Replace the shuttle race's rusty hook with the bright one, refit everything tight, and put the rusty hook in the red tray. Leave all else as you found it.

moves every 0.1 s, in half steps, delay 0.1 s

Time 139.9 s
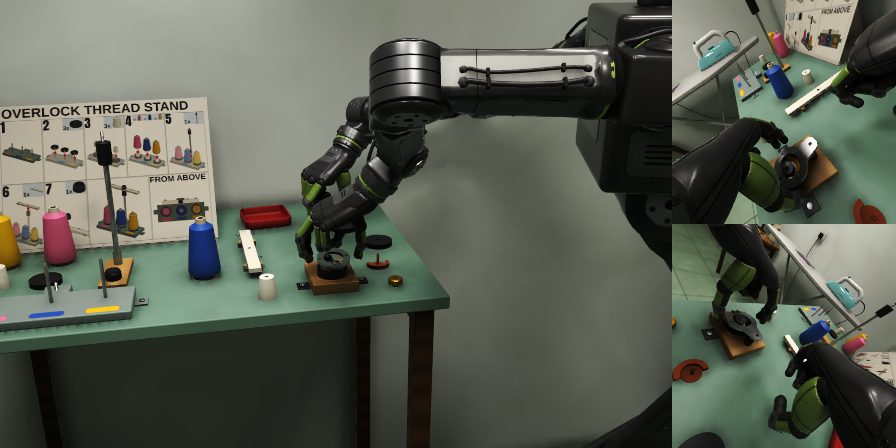C520 R493616576493600494425491434017t517525606i517570608m507543575r490540566l478539560e579566632 L494618539496598518600503504070t515496624i523411625m506411625r490459566l478461559e518533465

L502502499
L501498497
hold
Lt500494500i500504500m500505500
hold
Lt500494500i500504500m500505500
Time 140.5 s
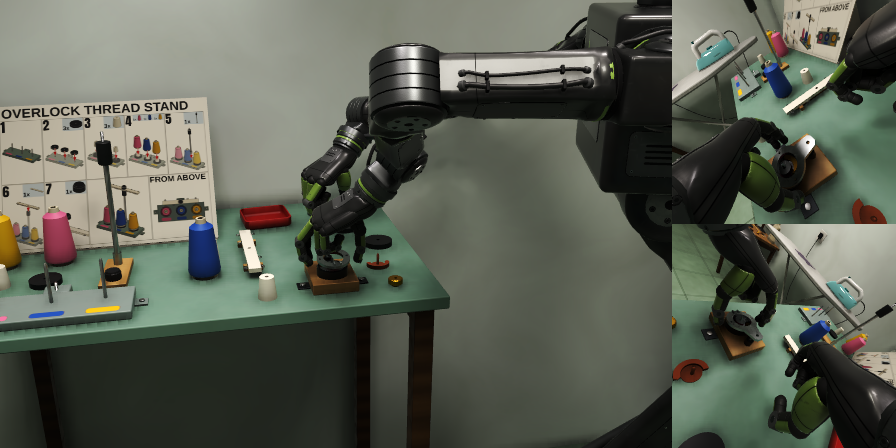C520 R493616576493600494425491434017t517525606i517570608m507543575r490540566l478539560e579566632 L494619539496598518600503504067t515495624i523412625m506412625r490459566l478461559e518534465

Lt500495500i500505500m500505500
Lt500496500m500505500
Lt500496500i500505500m500505500
Lt500501500i500505500m501500500
Li500505500m500499500
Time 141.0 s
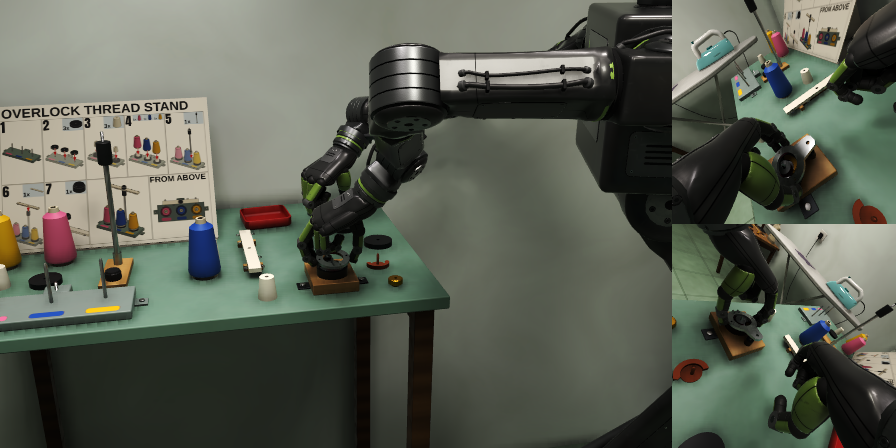C520 R493616576493600494425491434017t517525606i517570608m507543575r490540566l478539560e579566632 L494619539496598518600503504053t515488624i523419626m506420625r490459566l478461559e518534465

Lt501495500i500501500m500503500
Lt501487499i500502499m500506499r500500497l501500498
Lt501482498i500505499m500508498
Lt501485498r500500497l501499497
Lt501485498i499508499m500508498r500500497
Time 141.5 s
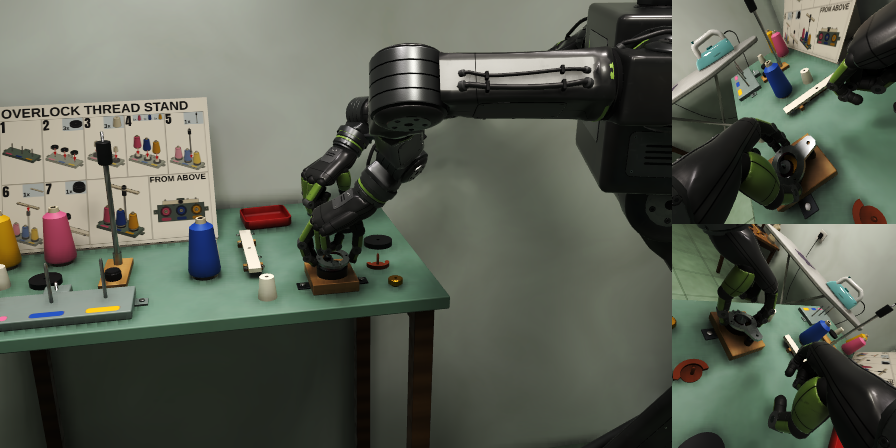C520 R493616576493600494425491434017t517525606i517570608m507543575r490540566l478539560e579566632 L494619539496598518600503504051t515486624i524420625m506420625r490460563l479460557e518534465

Ll501500498
Lr500500497l500500498
hold
L501492497496502499500r500499497l500500498
L499488498489504499500e500500506
L498486501487506498500r500499497l500499498e501500508
L501488497486508496500e501500508
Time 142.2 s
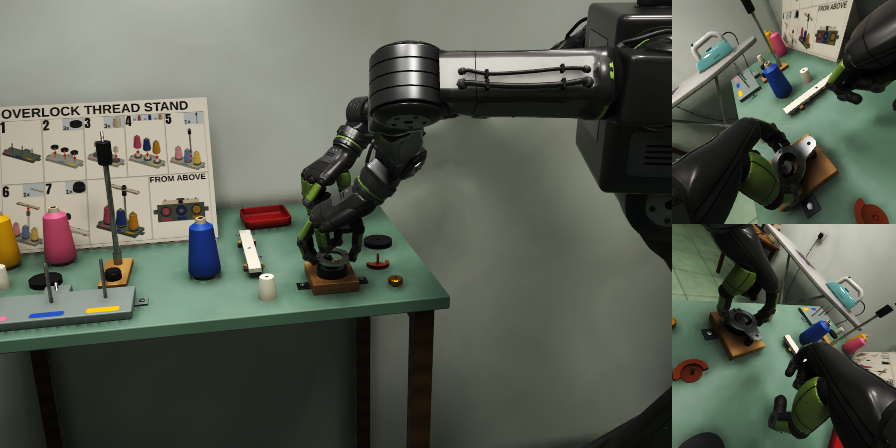C520 R493616576493600494425491434017t517525606i517570608m507543575r490540566l478539560e579566632 L493618539497599514600503502050t515486624i524421625m506421625r490459558l479460553e518534466

L501488496484508497500e501496508
L500490494485506499500r500499499l500499499e500504506
L500490494489506499500e500508500
L502496493493504498500e499510496
hold
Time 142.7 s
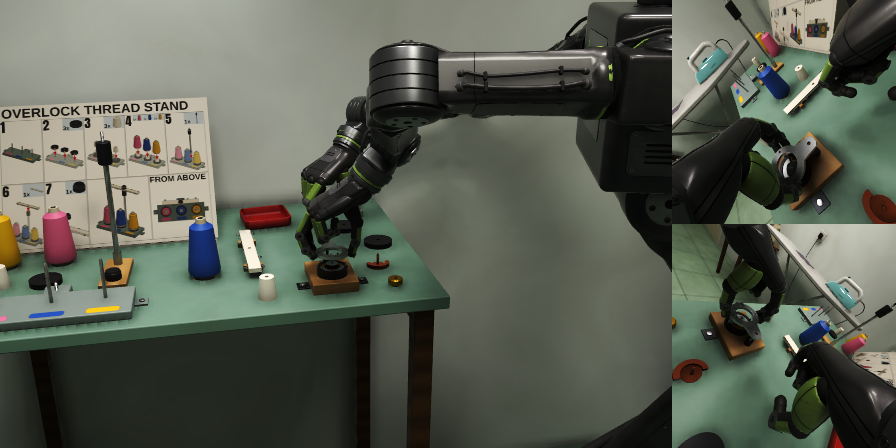C520 R493616577493600494425491434017t517525606i517570608m507543575r490540566l478539560e579566632 L493616538500600501600500496050t515486624i524421625m506421625r490458556l478458551e518534467

hold
L501496497500500500500
hold
hold
L501502497504500501500
L499504496506500500500
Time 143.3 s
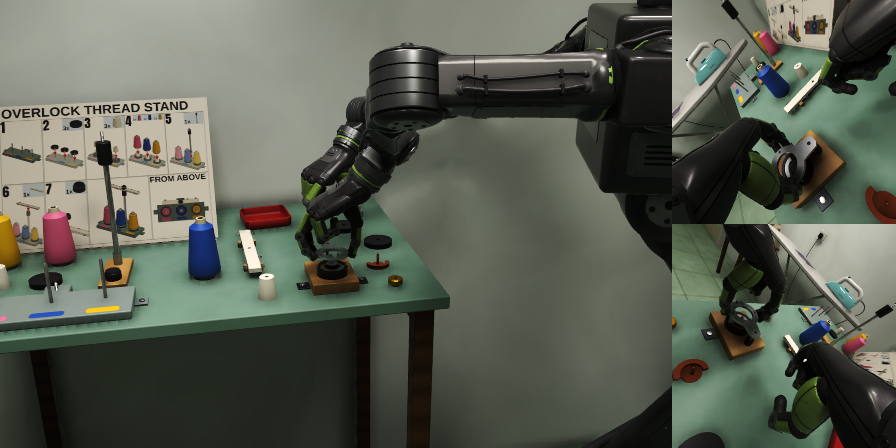C520 R493616576493600494425491434017t517525606i517570608m507543575r490540566l478539560e579566632 L493616538500600500600500495050t515486624i524421625m506421625r490458556l478458551e518535467

L501506496506500500500
L501504497
L502504499
L502502499
hold
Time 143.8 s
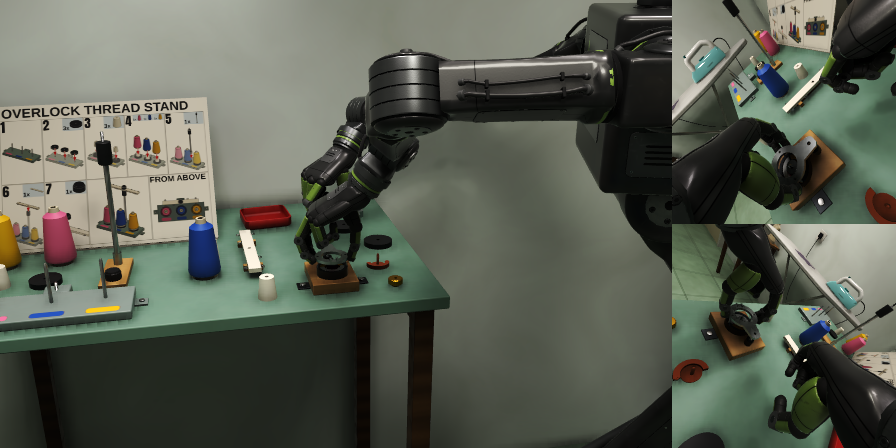C520 R493616576493600494425491434017t517525606i517570608m507543575r490540566l478539560e579566632 L493618537500600503600500495050t515486624i524421625m506421625r490458556l478458551e518536465

L501500497
hold
hold
L503500497498500501500
L503502497
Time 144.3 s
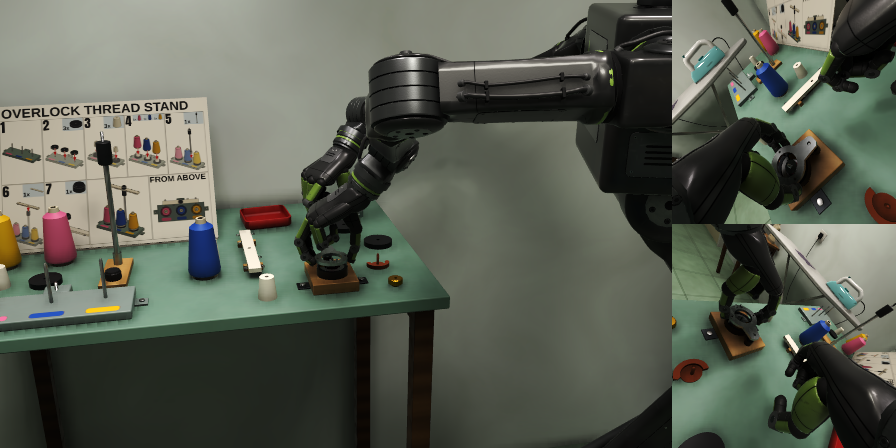C520 R493616576493600494425491434017t517525606i517570608m507543575r490540566l478539560e579566632 L493618538500600503600500495050t515486624i524421625m506421625r490458556l478458551e518537465

L501504497
L501506497
hold
hold
hold
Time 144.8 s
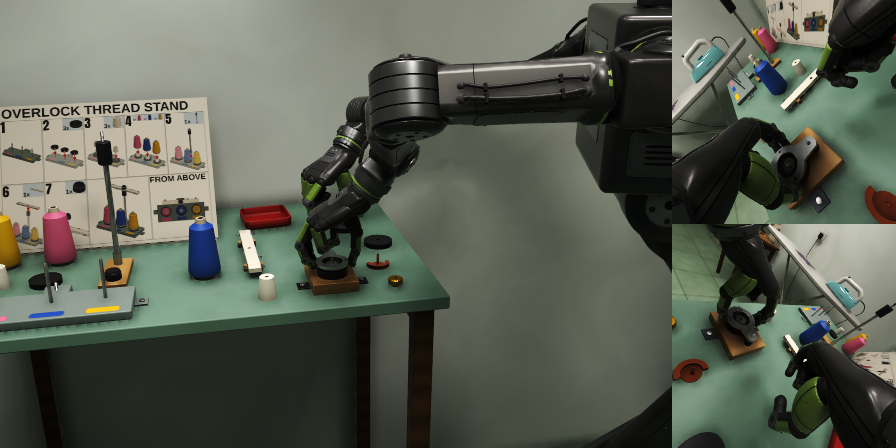C520 R493616576493600494425491434017t517525606i517570608m507543575r490540566l478539560e579566632 L493620537500600502600500495050t515486624i524421625m506421625r490458556l478458551e518538466

L500500500
L500502500503500501500
L501502497
L501502497
L501504497
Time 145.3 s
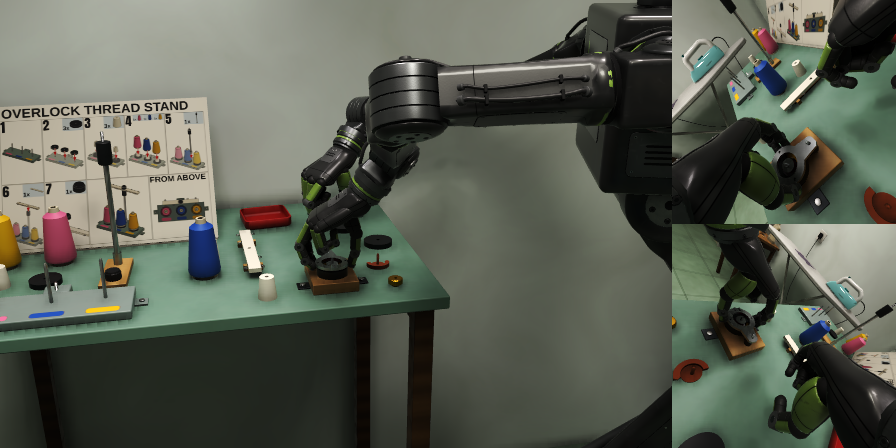C520 R493616576493600494425491434017t517525606i517570608m507543575r490540566l478539560e579566632 L493621537500600503600501495050t515486624i524421625m506421625r490458556l478458551e518538465

hold
L501500497
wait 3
L501500497t500489499i499506500m500506499
Lt500496500i500502500m500502500
Lt500501500i500499500m500499500
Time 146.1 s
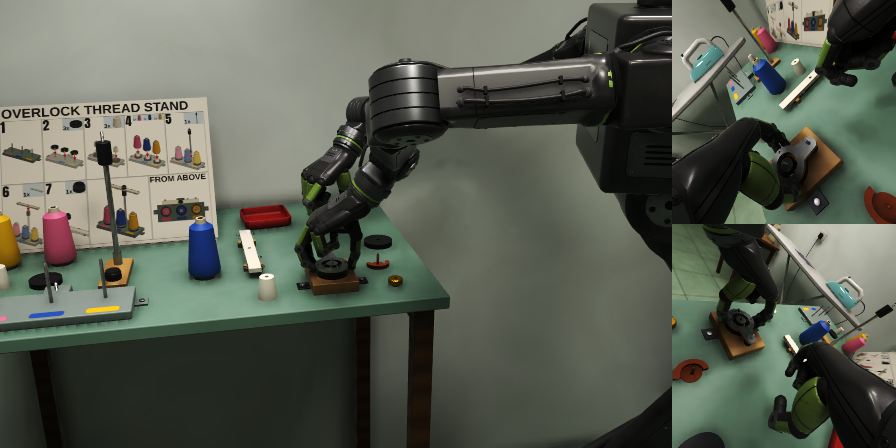C520 R493616576493600494425491434017t517525606i517570608m507543575r490540566l478539560e579566632 L493622537500600503600501495052t515487624i524420625m506420625r490458556l478458551e518539466

Lt500503500i500497500m500497500
Lt500505500i500495500m500495500
Lt500509500i500491500m500491500r500500503l501502502
Lt500507500r500501504l500501503
Lt500504500i500496500r500502507l500502505
Lm500499500
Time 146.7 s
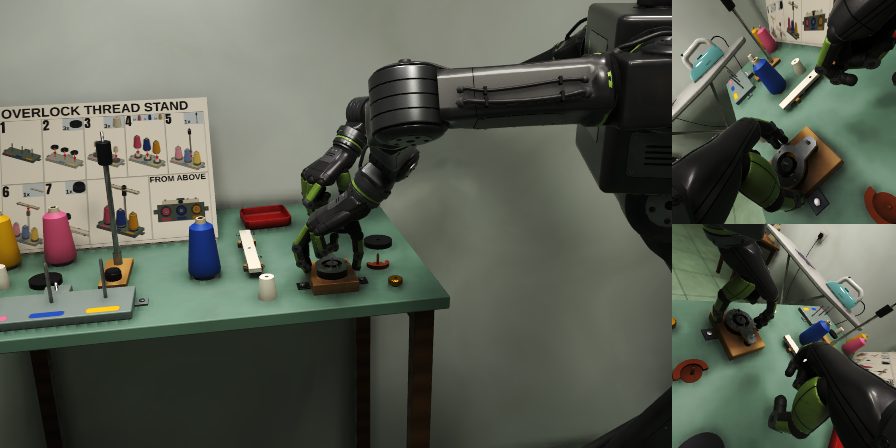C520 R493616576493600494425491434017t517525606i517570608m507543575r490540566l478539560e579566632 L493622537500600503600500495070t515496624i524411625m506411625r490459559l478459554e518539466

Lr500501505
Lr500500502l501500502
Lt500499500r500500502
Ll500500502
Ll500500502
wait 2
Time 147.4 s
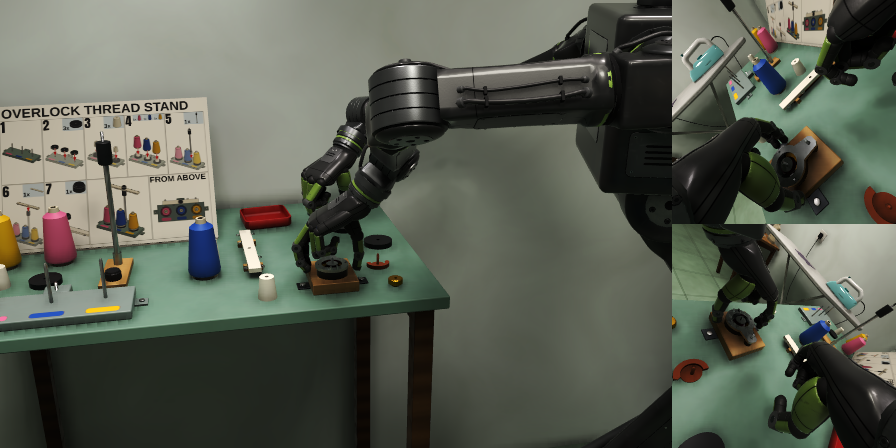C520 R493616576493600494425491434017t517525606i517570608m507543575r490540566l478539560e579566632 L493622537500600503600500495071t515496624i524410625m506410625r490460566l478461559e518539466

R506482511 L501472497
R511470526500504500500i500499499 L506450498498496501500t500494500i500506500m500506500e498466501
R517476545500526500500t500503500i501497499m500500498r500500498l501500499 L522446497498484501500t500488500i500512500m500512500
R522492560500552500500t499500500i500499500m499500500r500499500l501500500 L544460494497466499500t500488500i500512500m500512500
R529502581500564500500t500502500i500498500m500500499r500500499l500500499 L563476494497440499500t500489500i500511500m500512500
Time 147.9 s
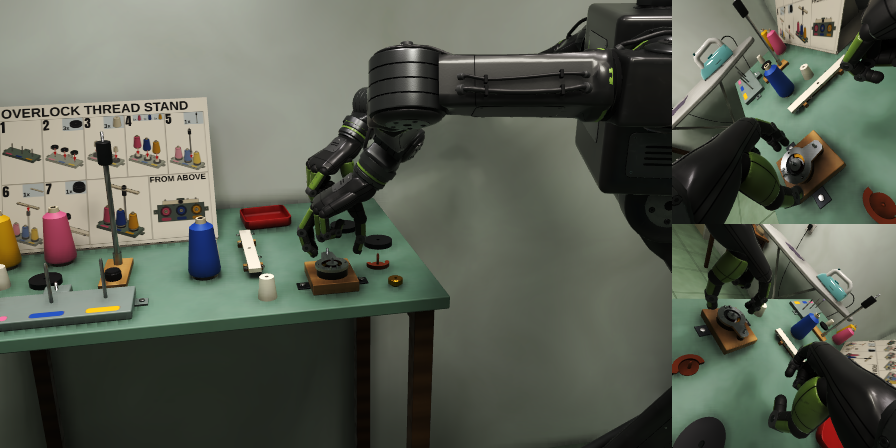C520 R495612584493600495417491444015t517526606i517568607m506543574r490540565l479539559e583564635 L496613537499600502600501504054t515488624i524419625m506419625r490460566l479461559e518534466

R534506596500568500500t500500501i500500501m500500501r500500501l500500501 L575490492498418501500t500496500i500505500m500505500e507520571
R535508606499572498500 L582498492498410501500t500498500i500504500m500504500
R536508608499574498500t500499500i500501500 L580502493497412499500t500497500
R534506604500572500500e547486514 L567510493497430499500t500498500
R531510593500568500500e537490509 L550524492497454499500t501493499i499504499m500504499r500500498l500500499
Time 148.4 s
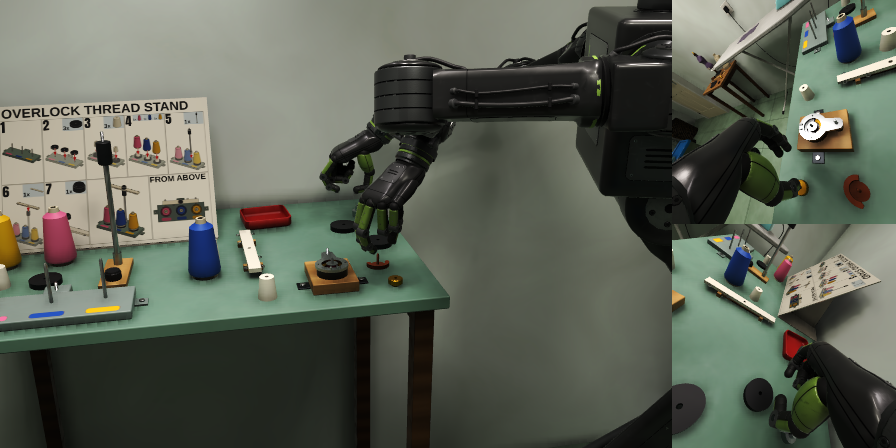C520 R504614612492600500401492506015t517526607i517568608m506543574r490540566l479539560e599563643 L516612536499600501572500570037t515480624i524428625m506428625r490460566l479461559e520540481

R525510576500556500500e522496503 L528538495499478498500t500498500i500501500m500501500r499500500l500501500e509548516
R518518555500540500500e511504501 L509544497i500499500m500499500r500500501e509556503
R511528532500522500500 L501528497t500502500r500500501e506534500
R506536513 L501508497500500500500t500501500e503512503
R505524503 Le501502504
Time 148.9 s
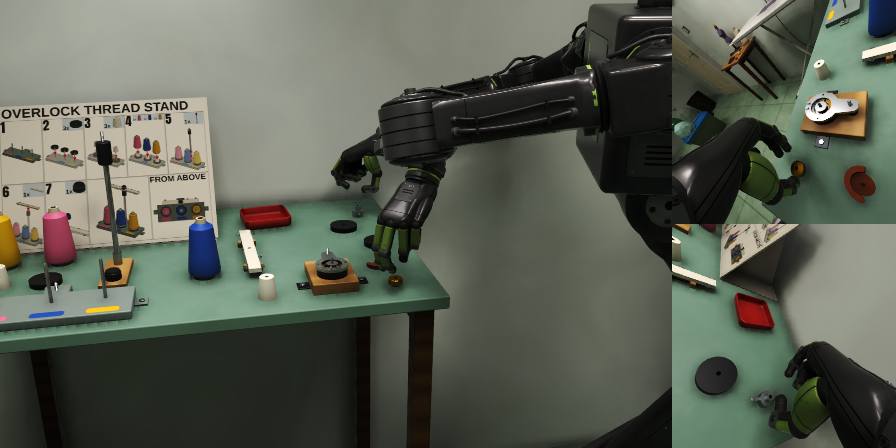C520 R509620628492600503410491543015t517526606i517568608m506543574r490540566l479539560e605562644 L521620535500600500560500580035t515478624i524428625m506428625r490460566l478461560e523552485

R502506499502500499500
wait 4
R501496497
hold
hold
R501496497 L501518497
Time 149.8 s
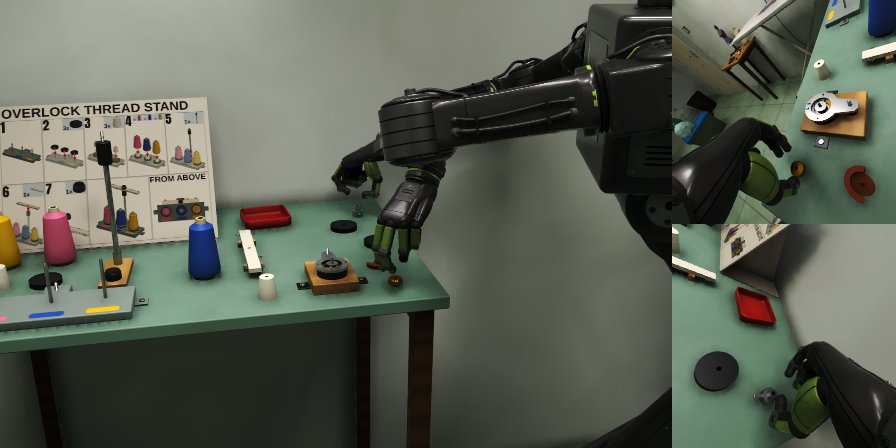C520 R509622628492600504410491543015t517526606i517568608m506543574r490540566l479539560e605563644 L521620535500600500560500580035t515478624i524428625m506428625r490460566l478461560e523552485

L499534498
L499536498
L501526497e508528499
L503512497
hold
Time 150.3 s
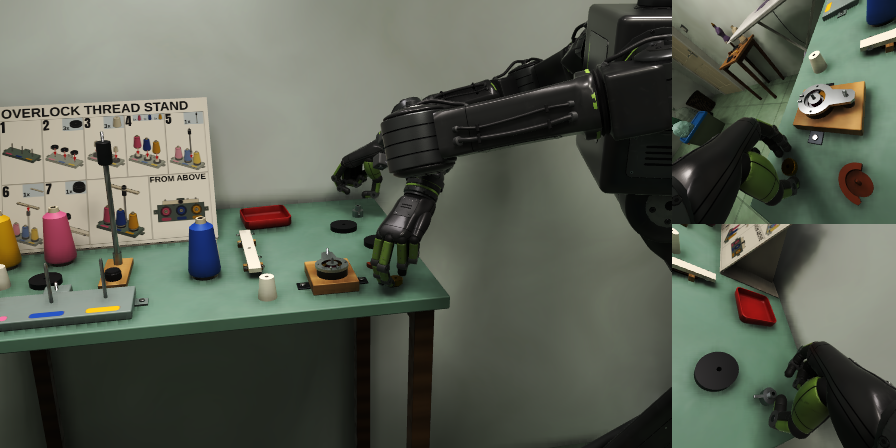C520 R509622628492600504410491543015t517526606i517568608m506543574r490540566l479539560e605563644 L520627535500600500561500580035t515478624i524428625m506428625r490460566l478461560e524557485

hold
Lt500495500i500504500m500505500
hold
Li500504500m500505500
Lt500496500i500504500m500505500
Li500504500m500505500
